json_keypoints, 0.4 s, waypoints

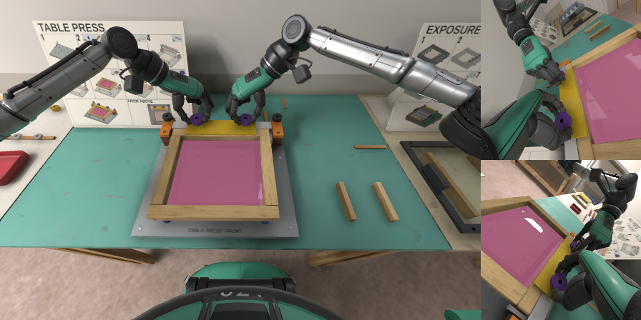R 526 -16 101, 0 0 -100, -12 99 0, 29, tips 14 25 124, 24 68 125, 6 70 125, -10 43 56, -22 42 51. L 528 126 99, 0 1 -100, -28 96 0, 29, tips 20 -26 124, 24 -70 125, 5 -69 125, -10 -43 55, -22 -42 51. Base. Head 0 46. Camera 142 0 441, 58 0 -82, 0 -100 0
{"right": {"points": [526.1, -15.9, 221.1, 528.7, -40.5, 101.1, 522.7, 8.2, 101.1], "thumb": [14.4, 25.1, 124.0], "index": [24.3, 67.9, 124.9], "middle": [6.2, 70.4, 125.4], "ring": [-10.1, 43.2, 55.8], "little": [-21.9, 41.7, 51.3]}, "left": {"points": [527.8, 125.9, 219.5, 521.5, 149.9, 99.5, 535.2, 103.1, 99.4], "thumb": [19.9, -25.8, 123.9], "index": [23.6, -70.0, 124.8], "middle": [4.8, -69.0, 125.0], "ring": [-10.0, -43.3, 55.4], "little": [-22.0, -42.2, 50.6]}, "base": [0.0, 0.0, 0.000], "head": [0.001, 0.808]}

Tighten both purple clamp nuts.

{"right": {"points": [530.7, -16.0, 221.1, 529.2, -33.3, 101.1, 530.3, 1.1, 101.1], "thumb": [23.1, 57.1, 112.0], "index": [21.5, 55.5, 121.2], "middle": [5.3, 52.5, 119.1], "ring": [-10.3, 43.5, 55.6], "little": [-21.2, 40.8, 51.9]}, "left": {"points": [530.2, 126.0, 219.5, 528.0, 143.5, 99.5, 532.7, 109.5, 99.4], "thumb": [8.8, -56.8, 111.9], "index": [22.3, -55.8, 121.2], "middle": [5.7, -54.2, 119.7], "ring": [-10.2, -43.6, 55.3], "little": [-21.2, -41.2, 51.4]}, "base": [0.1, 0.3, 0.000]}
